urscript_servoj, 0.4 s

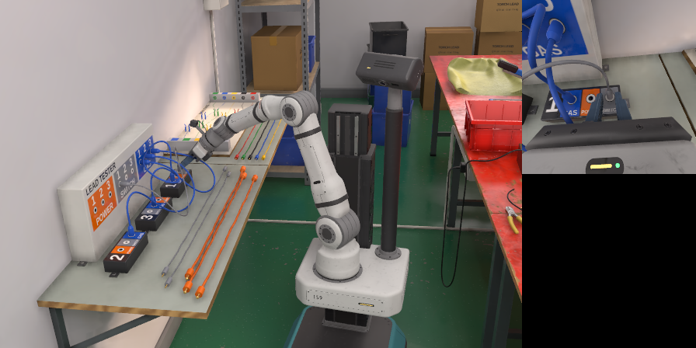R joints 114 16 101 55 30 -73, -118 -621 73, 11 -75 -65, -99 -14 0, 21. Torso joints 228. Base. Camera 1663 315 897, -86 -31 -41, -31 95 -5
servoj([1.9902, 0.2857, 1.7549, 0.9577, 0.5189, -1.2771])
rq_move(205)
set_torso([0.228])
set_base([0.000, 0.000, 0.0000])

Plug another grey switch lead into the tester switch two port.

servoj([1.9913, 0.1230, 1.8362, 0.5516, 0.4723, -0.6654])
set_base([0.000, 0.000, -0.0003])
